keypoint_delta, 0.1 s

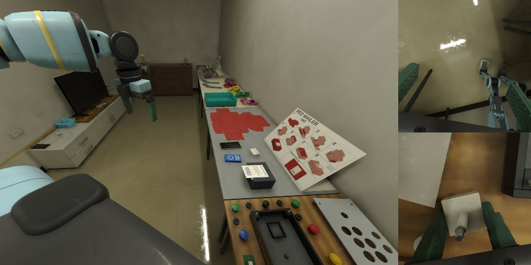R 441 615 -34, -23 97 -8, -35 0 94, 43. L -212 233 433, 0 100 0, 89 0 -45, 110. Base. Camera 647, 0 59 81, 100 0 0

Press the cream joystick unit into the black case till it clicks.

R511471504497500509504500491 L500500500 B500500500
